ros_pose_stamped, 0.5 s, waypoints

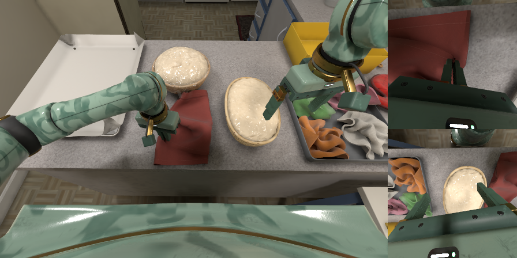R 355 -233 180, 0 0 -100, -21 98 0, 110. L 365 92 19, -3 -7 -100, 26 96 -8, 6. Base. Head 0 60. Camera 119 0 499, 50 0 -87, 0 -100 0
right_pose: {position: {x: 0.3549, y: -0.2332, z: 0.1799}, orientation: {x: -0.103, y: 0.995, z: 0.001, w: 0.001}}
right_gripper: {position: 0.1100}
left_pose: {position: {x: 0.3654, y: 0.0918, z: 0.0193}, orientation: {x: -0.132, y: -0.990, z: 0.039, w: 0.010}}
left_gripper: {position: 0.0058}
base: {forward: 0.0000, left: 0.0000, turn_left: 0.000}
head: {pan: 0.002, tilt: 1.049}

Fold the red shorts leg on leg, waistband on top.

right_pose: {position: {x: 0.3550, y: -0.2330, z: 0.1799}, orientation: {x: -0.103, y: 0.995, z: 0.001, w: 0.001}}
left_pose: {position: {x: 0.3640, y: 0.0941, z: 0.0270}, orientation: {x: -0.133, y: -0.990, z: 0.039, w: 0.009}}
left_gripper: {position: 0.0073}
